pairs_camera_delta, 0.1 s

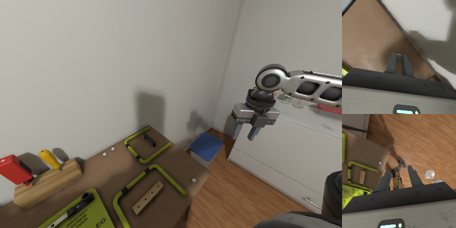R 258 79 412, 0 83 55, 99 6 -8, 46. L -689 378 351, -26 78 56, 15 -54 83, 16. Base. Head -26 34. Camera 559, 0 -83 -55

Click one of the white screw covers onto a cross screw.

R: position x=+0 y=+0 z=+0 rotation rx=+0.0 ry=+0.0 rz=+0.0 | L: position x=+18 y=+17 z=-46 rotation rx=+0.0 ry=-11.2 rz=-7.8 grip=-16 | base forward=+0 left=+0 turn_left=+0.0
